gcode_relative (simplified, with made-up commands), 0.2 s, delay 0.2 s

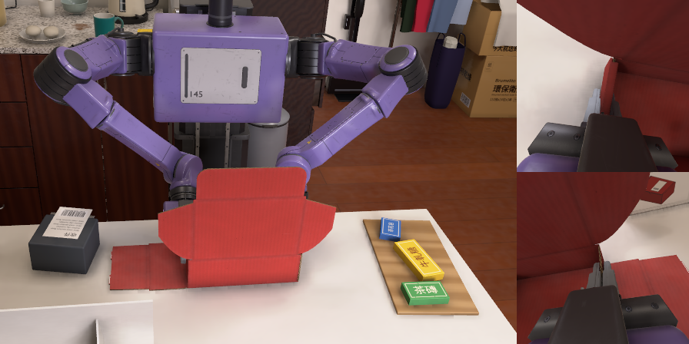R 516 -90 56, 83 3 -55, 4 -100 0, 6. L 490 149 25, 38 1 -92, 3 -100 0, 13. Base. Camera 1526 -123 873, -85 15 -51, 13 99 7

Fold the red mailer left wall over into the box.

T1 G91 G1 X0.0 Y0.0 Z0.0 A0.0 B0.0 C0.0 S0.1
T2 G91 G1 X-0.1 Y-1.5 Z-5.8 A0.0 B0.0 C0.0 S9.5
